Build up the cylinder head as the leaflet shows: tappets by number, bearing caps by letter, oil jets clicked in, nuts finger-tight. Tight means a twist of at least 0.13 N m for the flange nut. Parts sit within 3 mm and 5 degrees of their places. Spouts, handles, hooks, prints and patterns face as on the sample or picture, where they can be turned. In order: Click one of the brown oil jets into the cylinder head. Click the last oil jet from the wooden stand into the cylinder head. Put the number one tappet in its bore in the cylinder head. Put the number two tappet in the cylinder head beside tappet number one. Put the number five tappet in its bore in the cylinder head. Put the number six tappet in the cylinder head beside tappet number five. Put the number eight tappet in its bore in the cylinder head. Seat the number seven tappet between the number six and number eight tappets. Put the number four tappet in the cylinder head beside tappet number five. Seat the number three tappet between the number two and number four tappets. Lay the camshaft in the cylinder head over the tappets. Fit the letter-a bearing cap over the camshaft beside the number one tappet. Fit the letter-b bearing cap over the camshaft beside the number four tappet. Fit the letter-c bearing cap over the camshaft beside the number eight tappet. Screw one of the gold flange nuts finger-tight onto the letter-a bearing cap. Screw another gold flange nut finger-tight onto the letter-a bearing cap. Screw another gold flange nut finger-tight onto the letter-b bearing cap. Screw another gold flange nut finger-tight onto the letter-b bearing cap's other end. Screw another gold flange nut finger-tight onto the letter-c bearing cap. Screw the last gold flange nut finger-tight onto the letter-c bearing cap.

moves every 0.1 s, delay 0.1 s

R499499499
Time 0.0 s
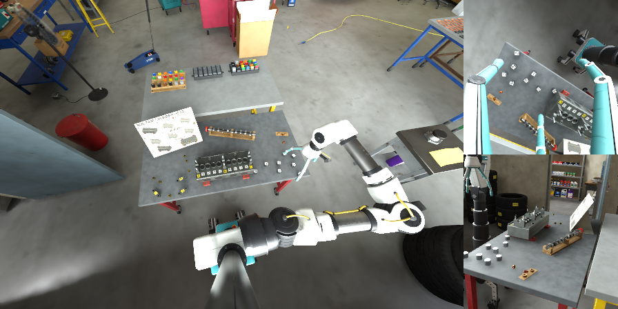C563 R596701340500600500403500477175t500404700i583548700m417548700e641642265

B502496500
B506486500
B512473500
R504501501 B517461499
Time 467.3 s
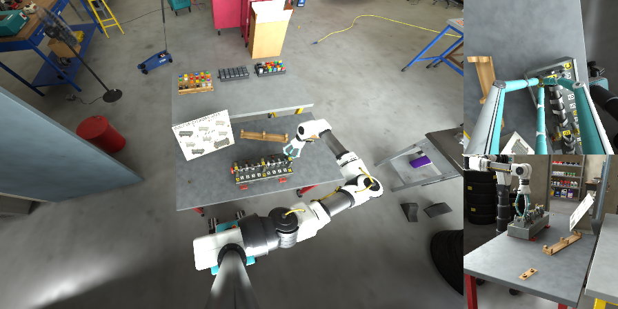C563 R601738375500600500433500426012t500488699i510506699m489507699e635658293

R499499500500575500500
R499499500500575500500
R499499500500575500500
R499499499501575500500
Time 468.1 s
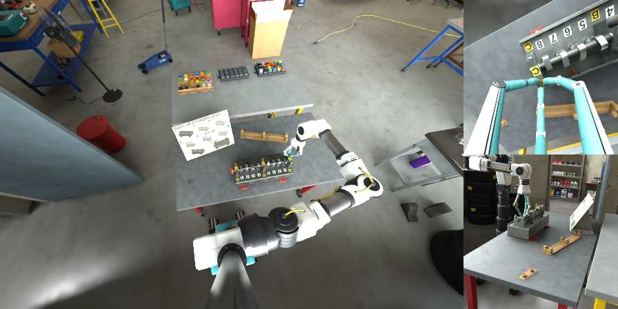C563 R601738375500600500431500573012t500488699i510506699m489506699e635658293

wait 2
Rm516489493
Rt500507498i490495496m508494497
R499499499500498500500t500499500i500500501m500499500
R499499499500495500500i501501500m499500500
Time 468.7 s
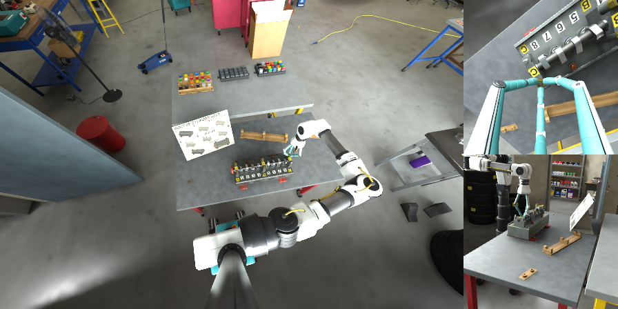C563 R601738375500600500439500579012t500487699i510506699m489506699e635658293

R500499499500492500500t500499500i501501500m499501500
R500499499500479500500t500499500i501501500m498501500
R499499499500458500500t500498500i502501500m498502500
R499499498500440500500t500498500m498501500
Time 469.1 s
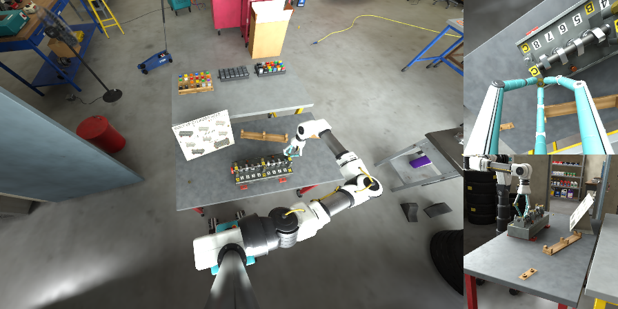C563 R601738375500600500432500573016t500485699i512507700m488507699e635658293

R499499498500429500500
R499498498500425500500
R499498499501424500500
R499498499501424500500i502501500m499501500
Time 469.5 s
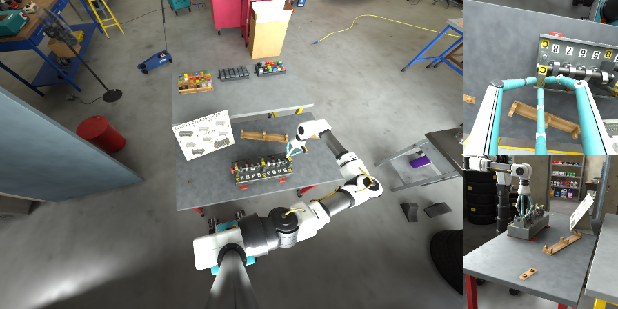C563 R601739375500600500400500509020t500483699i514508700m486508699e635659293

R499498499500424500500t500499500
R499498498500423499500m499501500
R499498499500423499500
R499498499500423500500
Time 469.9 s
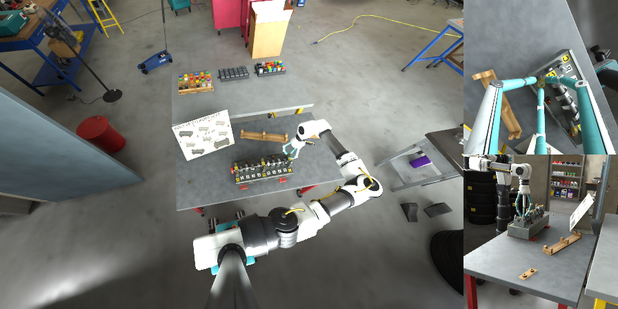C563 R601738375500600500429500430023t500482699i516509700m485509699e635659293

R499498499500424500500m499500500e501497500
R499499498500424500500
R499498499501424500500
R499498498500423500500
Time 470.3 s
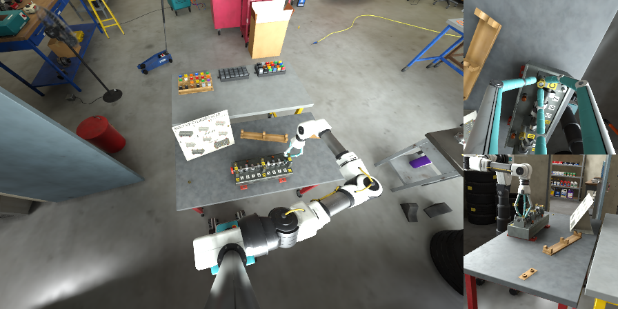C563 R601739375500600500508500400024t500482699i516509700m484509699e635658293

R499498499500423500500
R499499499500423500500
R499499499500424500500
R499498498500424500500
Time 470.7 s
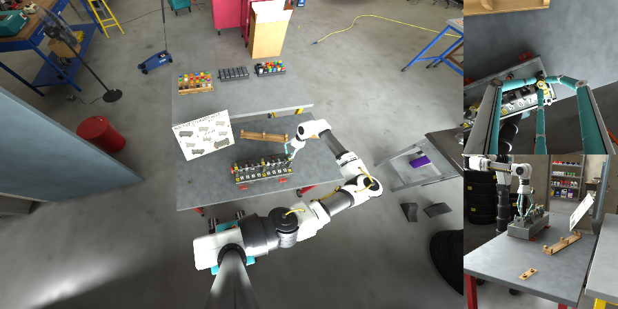C563 R601739375500600500582500442024t500482699i516509700m484509699e635659293

R499498498500424500500
R499498499500424500500
R499498499500424500500
R499499499500423500500
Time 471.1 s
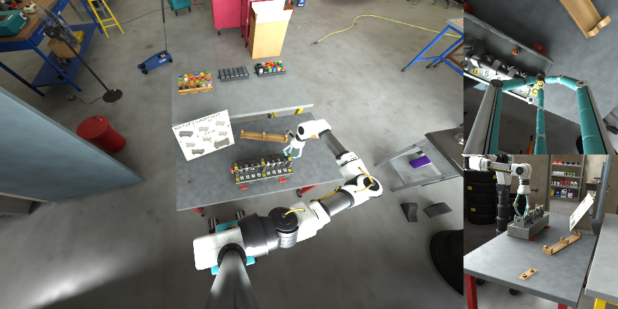C563 R601739375500600500597500525024t500482699i516509700m484509699e635659293

R499499498500423500500
R499498498500436500500
R499498499500460500500
hold
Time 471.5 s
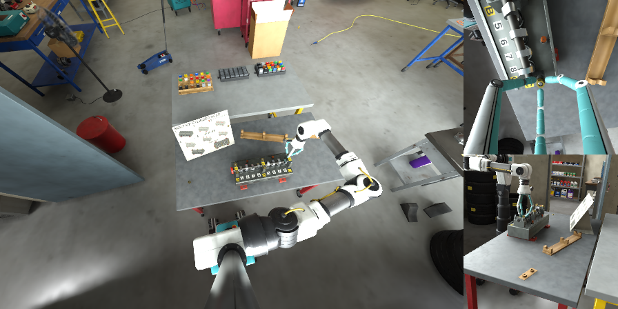C563 R601739375500600500546500589024t500482699i516509700m484509699e635659293

R499499499500494500500
hold
hold
hold
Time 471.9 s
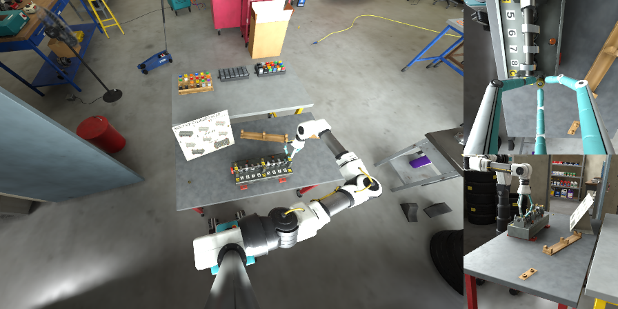C563 R601739375500600500531500595024t500482699i516509700m484509699e635659293

R499498499500505500500t500502500i497499500m502499500
R499498499500510500500t500504500i495498500m504498500
R499498499501510500500t500504500i495498500
R499498499501507500500t500504500i496497500m504498500
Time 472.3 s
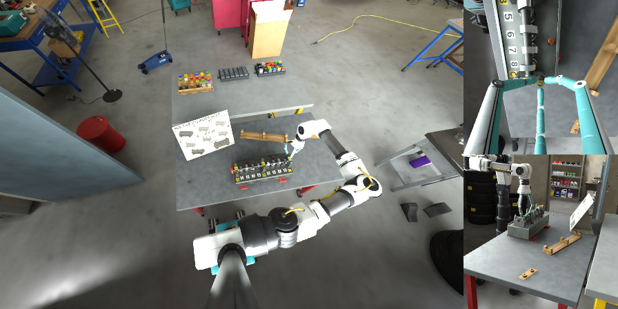C563 R601738375500600500536500593018t500485699i513508700m486508699e635659293

R499498499500504500500t500499500i496497500m504498500
R499499499500505500500t500499500i499499500
R499499499500510500500t500505499i494497498m504498499
R498499498500519500500t500511496i487493494m511494495
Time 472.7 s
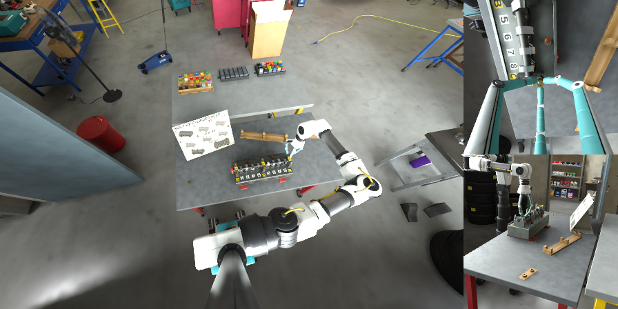C563 R601738375500600500542500591015t500484700i511506700m488506700e635659293

R498499498500537500500t500512496i486492494m513493494
R499499499500555500500i486492494m513492495
R499498499500567500500t500509497m512491495
R499498499500572500500
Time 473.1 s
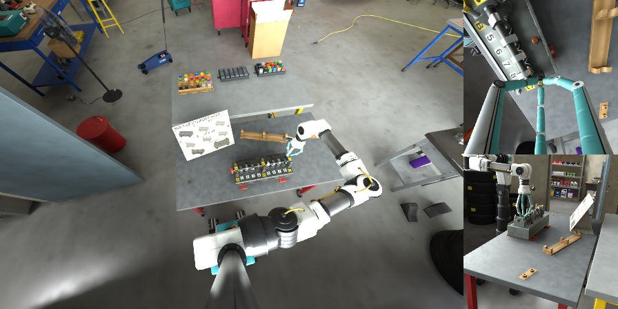C563 R600739375500600500577500564012t500487699i510506699m489507699e635659293

R499498499500574500500i486493494
R498499499500574500500
R498499499500575500500
R498499499500574500500
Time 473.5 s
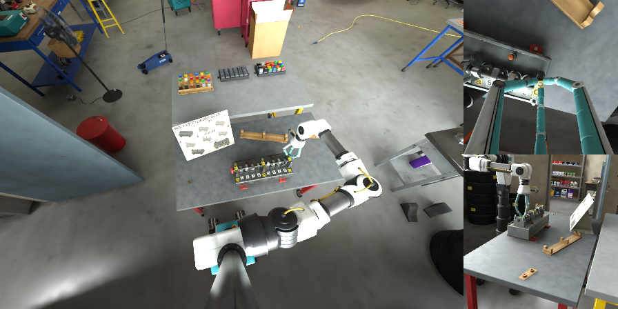C563 R601739375500600500599500486012t500487699i510506699m489507699e635659293

R498499499501575500500t500510497i484491494m515490494
R498499499501574500500t500512496i482490492m517489493
R498498499501574500500t500513495i480489491m518488491
R498499499500574500500m518488492
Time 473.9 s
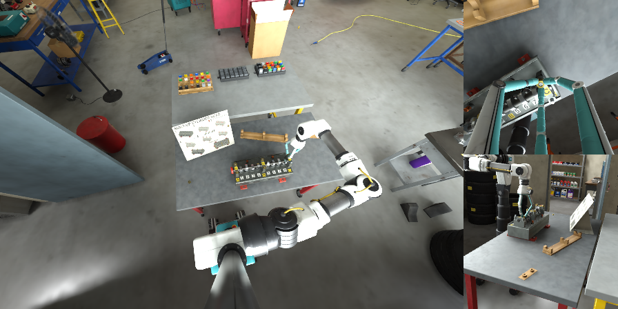C563 R600739375500600500555500416012t500488699i510506699m489507699e635659293

R498499499500575500500t500513496
R498499499500575500500i480490492
R498499499500575500500
R498499500500574500500
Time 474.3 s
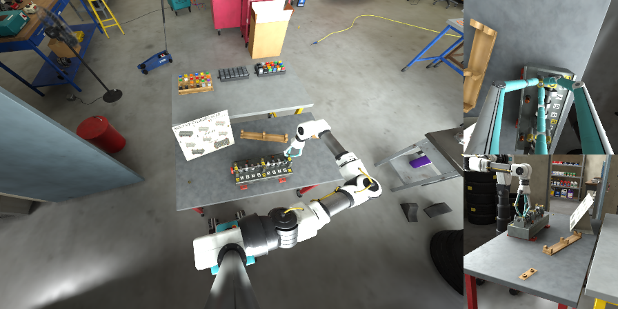C563 R600739375500600500474500404012t500488699i510506699m490507699e635660293

R498499500500574500500
R498499500501574500500
R499499500501575500500
R499499500501575500500
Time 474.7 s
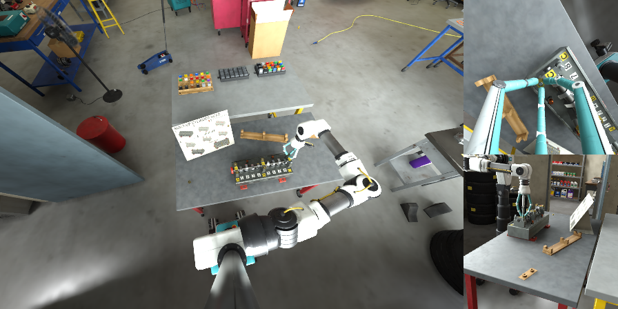C563 R600739375500600500410500456012t500487699i510506700m490507699e635660293

R499499500500575501500e501497500
R499499500500574501500
R499499500500574500500
R499499499500570500500i479491491
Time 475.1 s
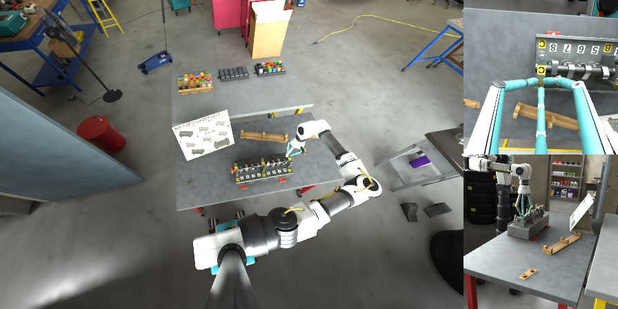C563 R600739375500600500407500538012t500487699i510506700m490507699e635659293

R499499499500551500500
hold
R499499499500511500500
hold
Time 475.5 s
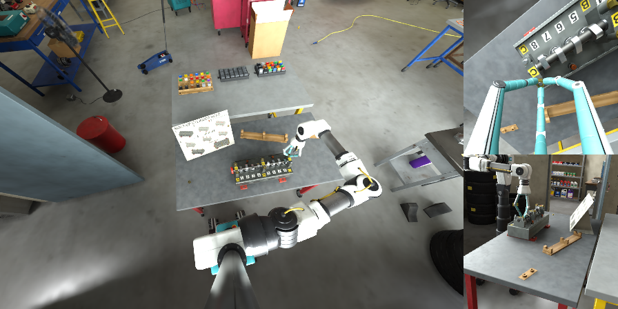C563 R600739375500600500440500580012t500487699i510506699m490506699e635659293

Rt500509497i485495494m512492495
hold
Rt500505499i492497498m506496498
R499499499501498500500t500501500i500499500m501500500
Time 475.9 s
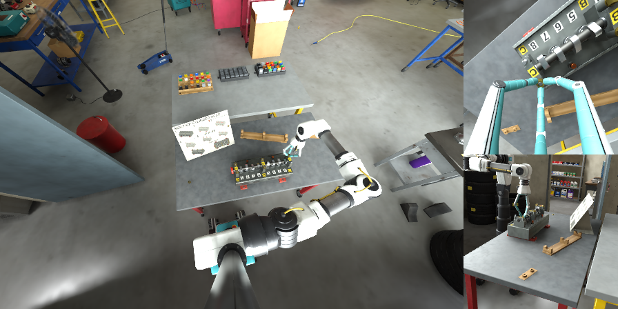C563 R600739375500600500442500581012t500487699i510506699m489507699e635659293

R499499499501496500500t500499500i501500500m500501500
R499499499500493500500t500499500i501501500m499501500
R499499499500479500500t500498500i501501500m498501500
R499499499500458499500t500498500i502501500m498501500
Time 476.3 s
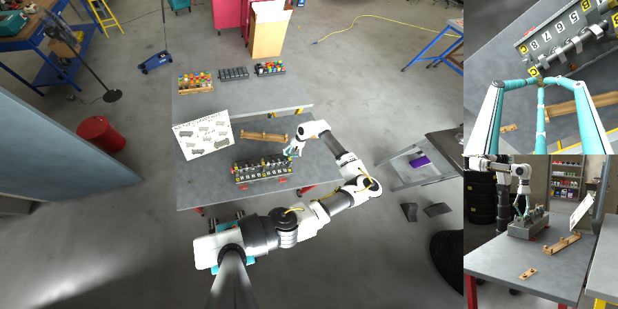C563 R600739375500600500437500578016t500485699i512507700m488508699e635659293

R499499499500440499500t500497500i502501500m498501500
R499498499500429500500i503502500
R499498499500425500500t500499500i503502500m498501500
R499498499500424500500
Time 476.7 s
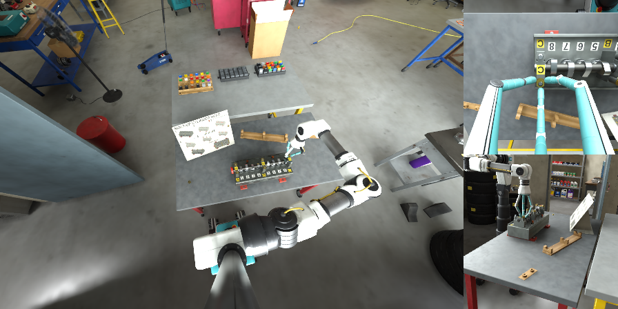C563 R600739375500600500403500523022t500482699i514509700m486509699e635660293

R499498498500424500500
R499498498500424500500
R499498499500423500500
R499499499501423500500
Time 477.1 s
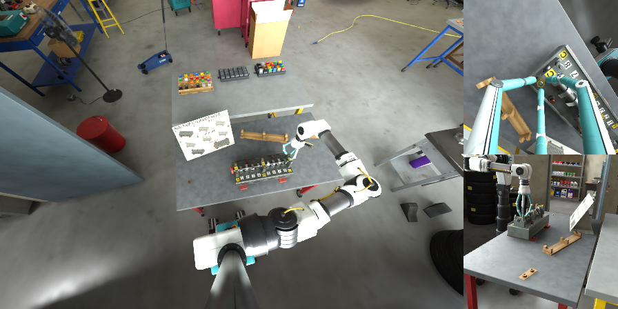C563 R600739375500600500419500441024t500482699i516510700m484509699e635660293

R499499499501423500500
R499498498501424500500
R499498498500424499500
R499498499500424499500
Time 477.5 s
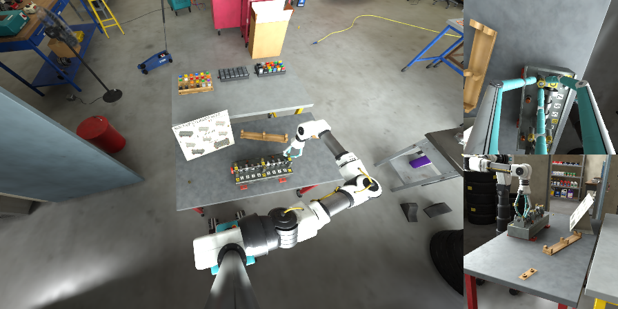C563 R600739375500600500493500400024t500482699i516510700m484509699e635660292

R499498499500424499500
R499498499500424500500
R499498499500423500500
R499499499500423500500
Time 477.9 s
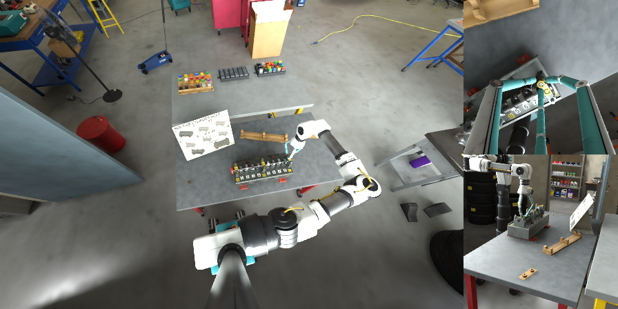C563 R600739375500600500572500430024t500482699i516510700m484509699e635660293

R499499499500423500500
R499499499500424500500e502496499
R499498498500424500500
R499497499500424500500
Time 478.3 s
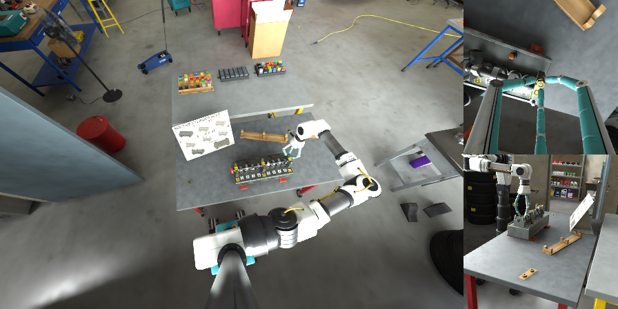C563 R600739375500600500599500510024t500482699i516510700m484509699e635660293

R499498498500423500500
R499499498500423500500
R500499499500437500500
R499498499500460500500
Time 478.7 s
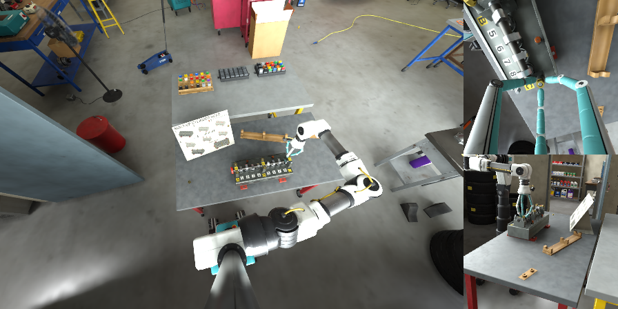C563 R600739375500600500556500583024t500482699i516510700m484509699e635659292

hold
hold
hold
hold
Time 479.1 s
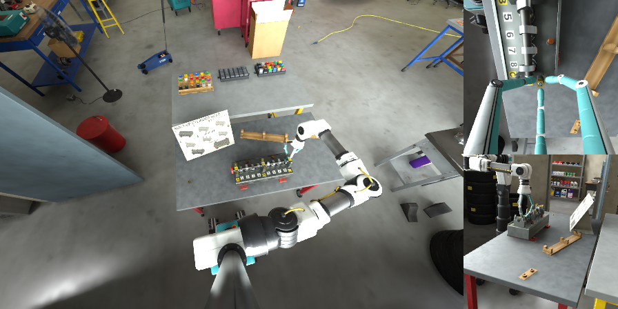C563 R600739375500600500535500594024t500482699i516510700m484509699e635659293

R499499498500496500500t500503500i497498500m502498500
R499499498500493500500t500505500i495497500m504497500
hold
Rt500505500i495497500m504498500
R500498499500500500500t500501500i495497500m500501500
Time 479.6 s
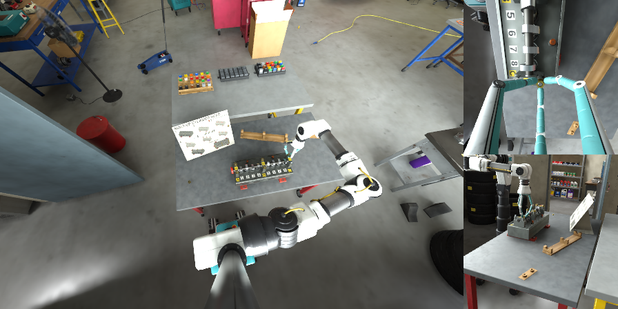C563 R600739375500600500530500596016t500486700i512507700m487507700e635659292

R500498499500504500500i498499500m501499500
R500499499500510500500t500506498i492495497m508495497
R499499498500520500500t500512496i486492494m514492495
R499499498500538500500t500510496i488493494m512493495
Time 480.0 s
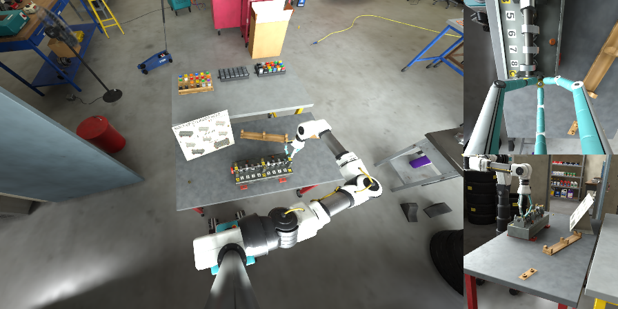C563 R601739375500600500533500595014t500486700i511506700m488507700e635659292

R499498498500555500500t500511496i486493494m512492495
R499498499500567500500i485493494
R499498499500572500500i485493494m511491495
R499498499500574500500
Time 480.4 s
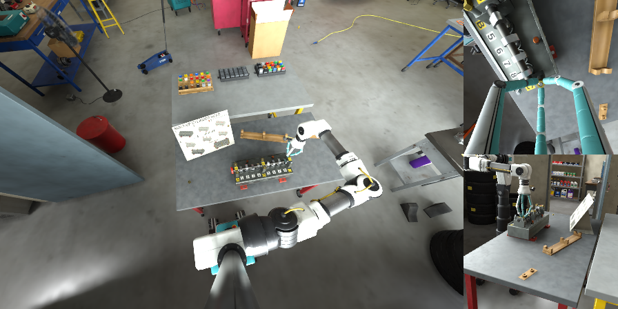C563 R600739375500600500576500565012t500488699i511506700m489508699e635659292

R499498499500575500500
R499499498500576500500
R499499498500576500500
R499498498500575500500i484492493m512490494
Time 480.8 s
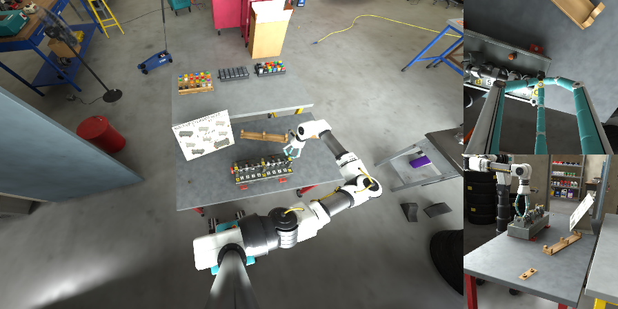C563 R601739375500600500599500486012t500488699i511506700m489507699e635659292

R499498499500575500500m512490495
R499499499500575500500i485493494m511490496
R498499499500575500500m511491495
R498499499500575500500
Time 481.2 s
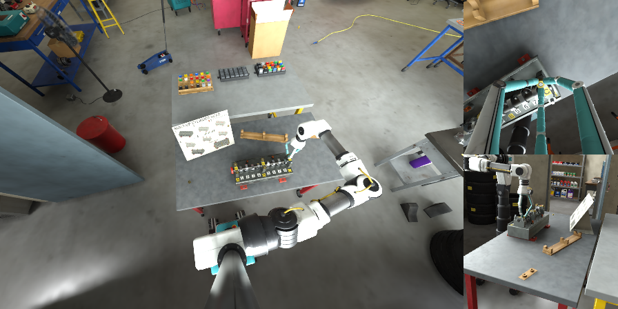C563 R601739375500600500555500416012t500488699i510506700m489507699e635659292

R498499499500575500500
R498499499500575500500i484492494m512490495
R498499499500575500500t500512496i482491492m514489494
R498499499500575500500t500513495i480490491m516488493
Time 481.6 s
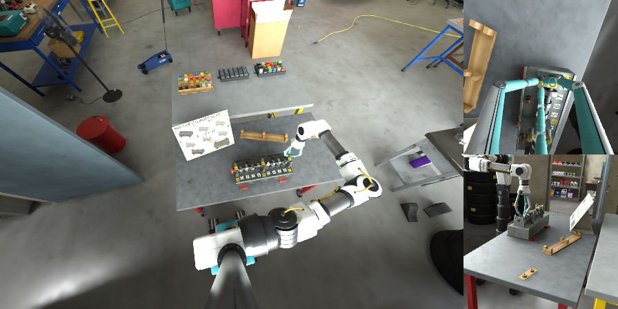C563 R601739375500600500473500404012t500488699i510506700m489507699e635660292

R498499499500575500500t500514495i479490491m516487493
R498499499500575500500e501497501
R498499499500576500500
R499499500500576500500
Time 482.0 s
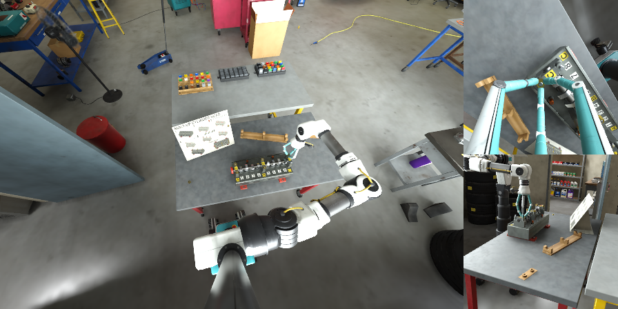C563 R600739375500600500410500457012t500488699i510506699m489506699e635660293

R499499500500576500500
R499499500500575500500
R499499499500571500500
R499499499500551500500
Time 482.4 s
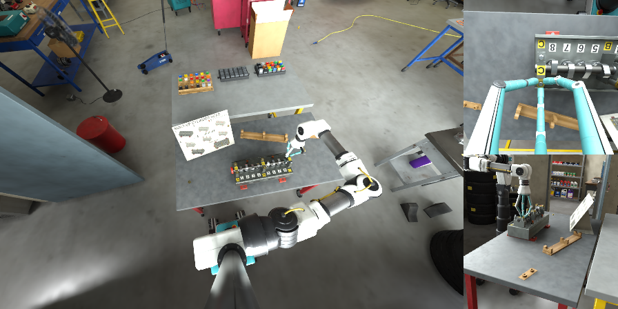C563 R600739375500600500409500541012t500488699i510506699m489506699e635659293

R499499499501529500500
Rt500512496i483491492m514490494
hold
Ri482491492m515489493
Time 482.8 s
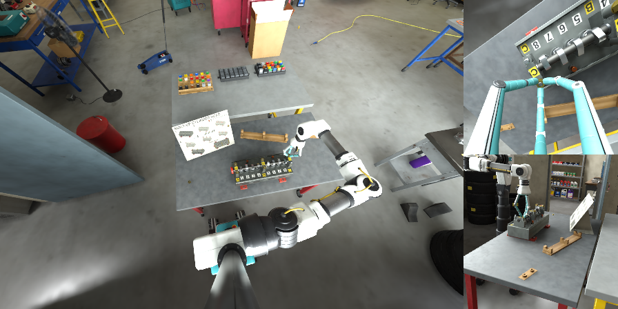C563 R600739375500600500436500577012t500488699i510506699m489506699e635659292

Rt500511497i485493494m512491495
R500499499500499500500t500505498i492496497m506495497
R500499499500498500500t500501500i499500500m500500501
R500499499500496500500t500499500i501500500m499500500
R499499499500493500500t500499500i501501500m499501500
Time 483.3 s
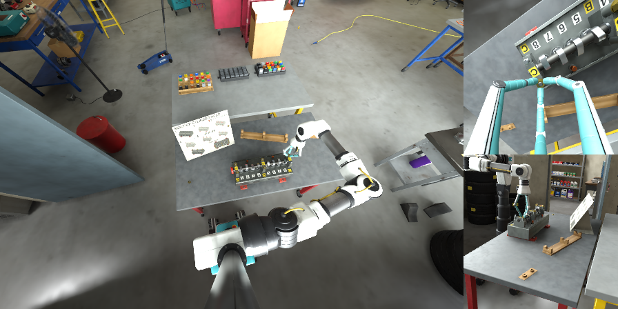C563 R601739375500600500435500576013t500487699i511506699m488507699e635659292

R499499499500479500500t500498500i501501500m498501500
R499498499500457500500t500497500i502501500m498501500
R499498499500438500500t500497500m498501500
R499498499500427499500t500499500
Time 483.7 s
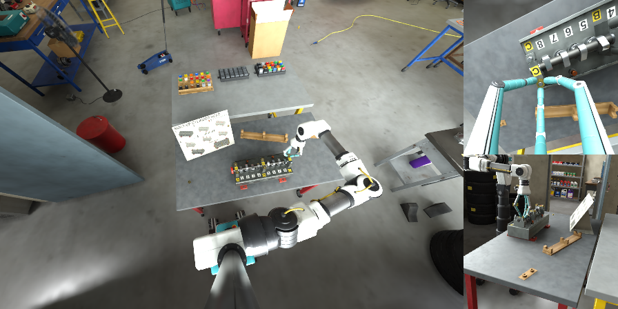C563 R601739375500600500421500561018t500484699i513507700m486508700e635659292

R499499499500423499500
R499499499500422499500
R499499498500422500500i502501500
R499498498500422500500t500499500m499501500
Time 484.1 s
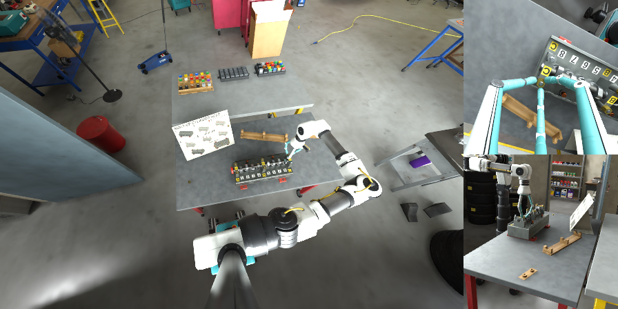C563 R601739375500600500402500481021t500483699i514508700m485508699e635659293

R499498498500422500500
R499498499500421500500
R499498499500421500500t500499500
R499498499500421500500
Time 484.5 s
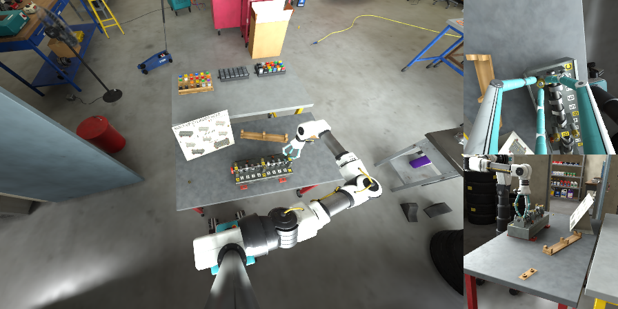C563 R601739375500600500453500412023t500482699i516509700m484509700e635659292

R499498499500422500500
R499498499501422500500
R499499499501435500500
R499499498501458500500
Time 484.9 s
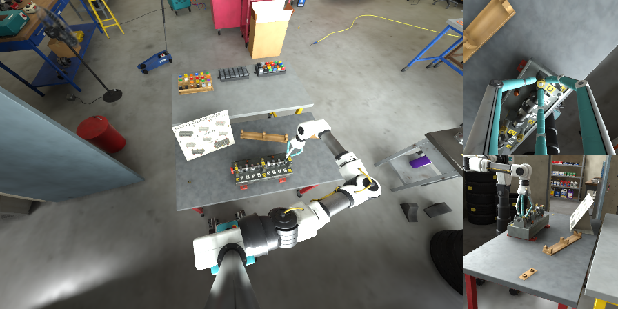C563 R601739375500600500539500408024t500481699i516509700m484509700e635660293

hold
hold
R499498499
hold
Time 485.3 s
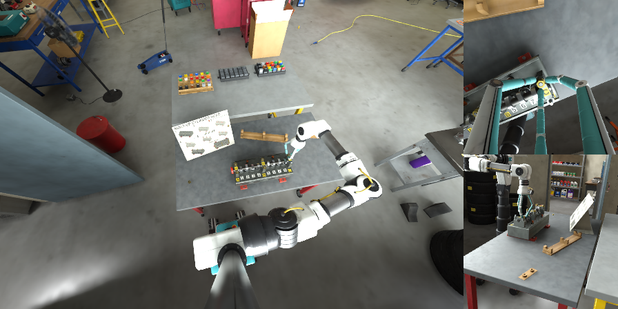C563 R601739375500600500569500428024t500481699i516509700m484509700e635659292

Rt500502500i497498500m502499500
Rt500504500i495497500m504497500
Rt500504500i495497500
Rt500504500i495497500m504497500
Rt500504500i499500499m505498500
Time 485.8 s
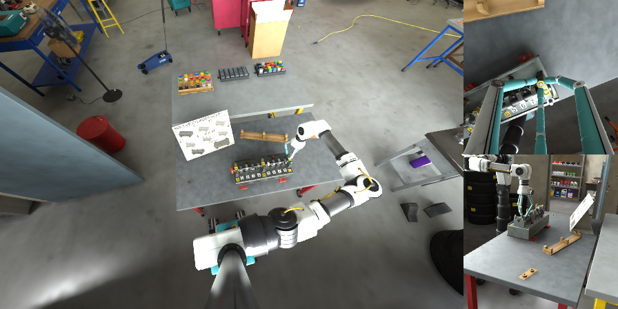C563 R601739375500600500569500428017t500485699i512507700m487507700e635659292

R499498499500502500500t500504500i499500499m501500500
R499499499500504500500t500503499i493496498m506497498
R499499499500511500500t500509496i484491494m514492494
R499499498500518500500t500511495i481489492m518489492
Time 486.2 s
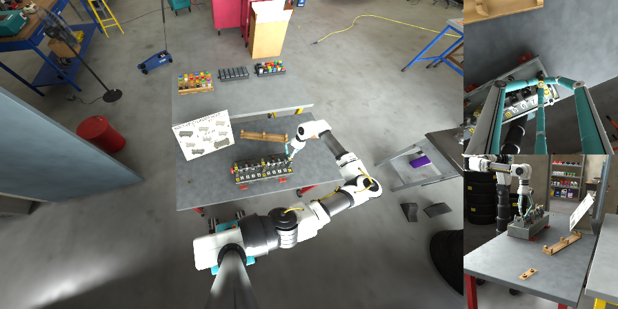C563 R601739375500600500567500426014t500487699i511506700m488507700e635660292

R499499499500532500500t500512495
R499499499500543500500
R499499499500551500500i481491492
R499499499500554500500t500512496i480491492m517489492e500498502
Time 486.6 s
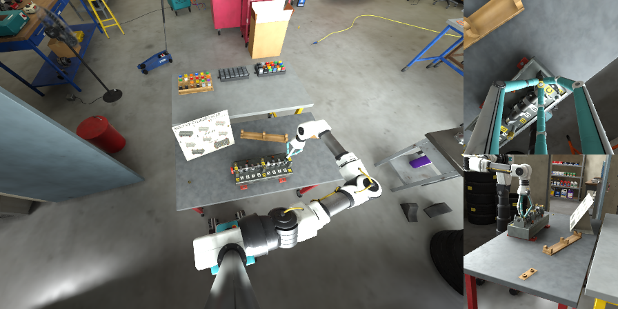C563 R601739375500600500536500407012t500488698i511505699m489507699e635660292

R498499499500552500500m518488492
R499498499500547500500i479490492
R499499499500540500500t500513496m518487492
R499499499500534500500i476492491m516485492
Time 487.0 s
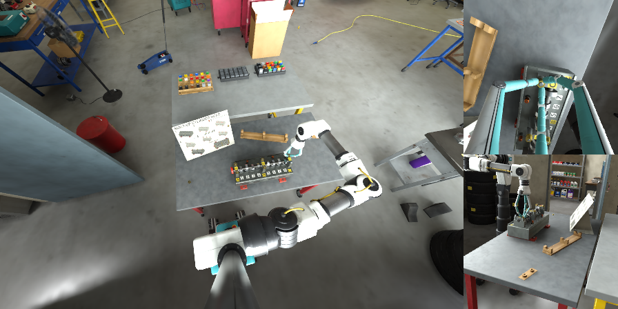C563 R600739375500600500480500402012t500488698i512504700m491508699e635659293

R499499499500529500500t500515495i473492490m517483491
R500499498500526500500t500516494i472493489m517481490
R499499498500526500500i471494489m516480490
R499499498500527500500i471495489
